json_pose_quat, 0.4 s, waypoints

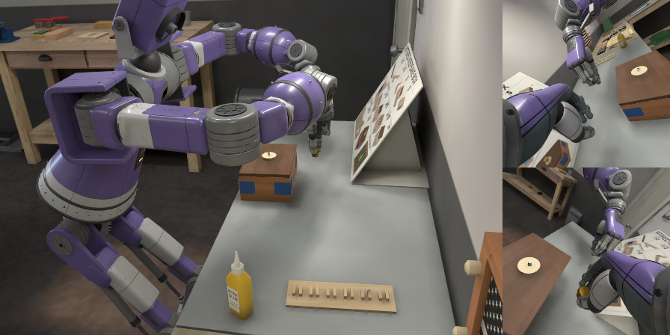R 484 88 977, 0 0 -100, 1 100 0, 18, tips 15 29 124, 25 60 126, 7 62 125, -10 42 56. L 477 239 974, 8 -15 -99, -49 85 -17, 14, tips 15 -32 125, 24 -61 125, 7 -61 125, -10 -40 66. Base. Camera 587 -1032 1507, -21 86 -46, 98 21 -6
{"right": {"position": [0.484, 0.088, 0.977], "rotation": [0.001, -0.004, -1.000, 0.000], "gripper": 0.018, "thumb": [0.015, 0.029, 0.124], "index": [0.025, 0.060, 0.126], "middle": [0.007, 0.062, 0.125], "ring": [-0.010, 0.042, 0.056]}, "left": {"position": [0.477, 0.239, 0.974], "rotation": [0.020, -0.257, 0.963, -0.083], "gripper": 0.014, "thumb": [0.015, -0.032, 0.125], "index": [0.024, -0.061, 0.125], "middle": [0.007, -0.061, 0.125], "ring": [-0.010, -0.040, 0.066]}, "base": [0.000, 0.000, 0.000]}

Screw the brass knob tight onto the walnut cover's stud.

{"right": {"position": [0.484, 0.088, 0.996], "rotation": [0.002, -0.005, -1.000, 0.000], "gripper": 0.003, "thumb": [0.017, 0.045, 0.119], "index": [0.023, 0.051, 0.123], "middle": [0.006, 0.053, 0.121], "ring": [-0.010, 0.042, 0.057]}, "left": {"position": [0.477, 0.239, 0.973], "thumb": [0.015, -0.033, 0.125]}}
